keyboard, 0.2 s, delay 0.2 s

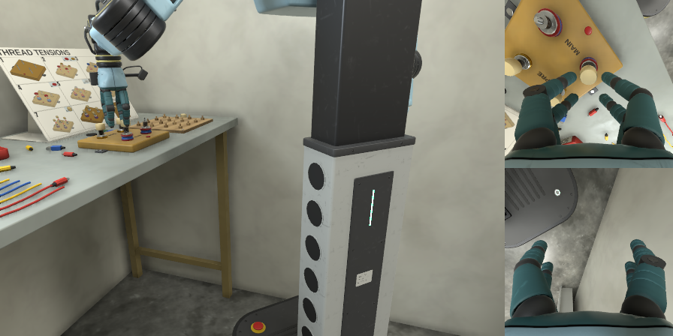R 356 548 1037, -8 98 20, 1 -20 98, 112, tips 19 -66 131, 19 66 131, -19 66 131, -19 -66 131. L -357 158 891, 0 100 0, 50 0 -87, 33, tips 19 25 131, 19 -25 131, -19 -24 131, -19 24 131. Base. Camera 1076, 0 31 95, 100 1 0

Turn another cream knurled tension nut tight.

L> d8 r1 s2 q25 x1
